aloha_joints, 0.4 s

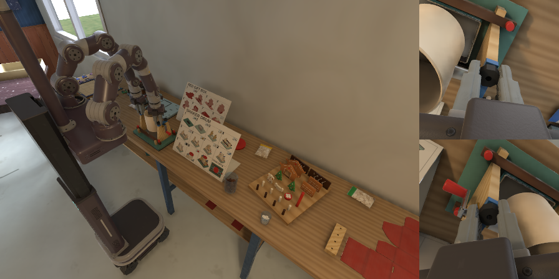R joints -23 35 37 88 0 20 163, 409 -37 178, 0 0 -100, -64 76 0, 22. L joints -6 31 40 93 1 15 -165, 409 154 176, 0 -1 -100, -19 98 -1, 22. Torso joints 926. Base. Camera -217 -1008 993, 57 49 -65, 65 -76 0
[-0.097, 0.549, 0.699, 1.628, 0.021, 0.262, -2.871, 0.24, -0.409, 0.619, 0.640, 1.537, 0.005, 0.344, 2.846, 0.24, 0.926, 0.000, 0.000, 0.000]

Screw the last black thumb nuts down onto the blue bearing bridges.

[-0.097, 0.557, 0.693, 1.623, 0.029, 0.273, -2.696, 0.36, -0.410, 0.621, 0.640, 1.535, 0.007, 0.346, 2.667, 0.36, 0.926, 0.000, 0.000, 0.000]
